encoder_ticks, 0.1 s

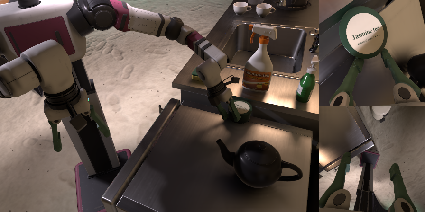R joints 90 -7 33 -163 115 -148, 517 73 295, 0 0 -100, 0 -100 0, 100. L joints -8 66 74 -126 51 -77, 365 583 36, 35 33 -88, 83 32 45, 46. Torso joints 831. Camera 968 165 725, -74 17 -66, 31 95 -10
3075,1974,2421,198,3355,366,100,1962,2799,2886,612,2631,1167,46,831

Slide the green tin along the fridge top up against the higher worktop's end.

3073,1973,2426,197,3358,368,100,1963,2801,2897,605,2640,1183,45,831
